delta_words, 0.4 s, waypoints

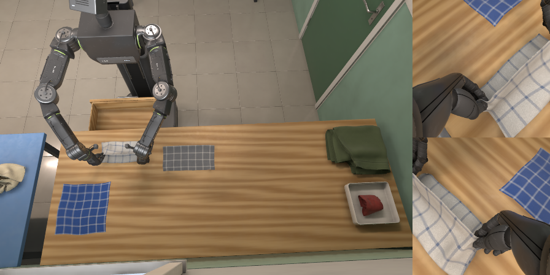R -577 1388 468, 9 75 66, 20 63 -75, 0, tips 14 36 105, 22 42 106, 4 40 107, -11 38 103, -23 40 92. L -360 1389 474, -15 75 65, 13 -63 76, 0, tips 13 -40 102, 18 -46 105, 3 -46 104, -11 -42 103, -23 -44 92. Base. Camera 2217, 0 92 38, 100 0 0

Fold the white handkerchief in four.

R down 15 near 6 tipaway 0t500519493i494488494m500494496r500500500l500500500 L down 14 near 6 tipaway 0t501494497i499506498m500501500l500500500 B500500500
